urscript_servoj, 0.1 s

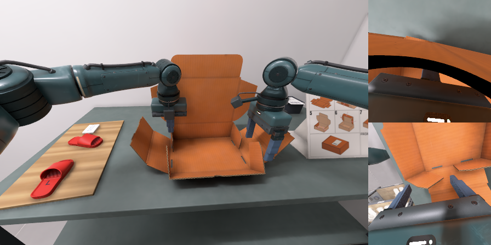R joints 110 47 -95 100 106 -99 -41, 451 -216 94, -1 -2 -100, 100 9 -2, 98. L joints 111 17 -101 76 101 -85 62, 549 60 86, 18 2 -98, 8 -100 0, 0. Torso joints 244. Base. Head 1 30. Camera 119 2 358, 87 2 -50, 2 -100 0
servoj([1.9271, 0.8119, -1.6527, 1.7426, 1.8446, -1.7275, -0.7172]) # right
rq_move(27) # right
servoj([1.9302, 0.2892, -1.7649, 1.3259, 1.7605, -1.4909, 1.0900]) # left
rq_move(255) # left
set_torso([0.244])
set_base([0.000, 0.000, 0.0000])
set_head([0.0196, 0.5193])

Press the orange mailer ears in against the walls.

servoj([1.9253, 0.8078, -1.6531, 1.7380, 1.8443, -1.7267, -0.7179]) # right
servoj([1.9160, 0.2851, -1.7735, 1.3224, 1.7577, -1.4843, 1.0872]) # left
set_base([0.000, 0.000, -0.0001])
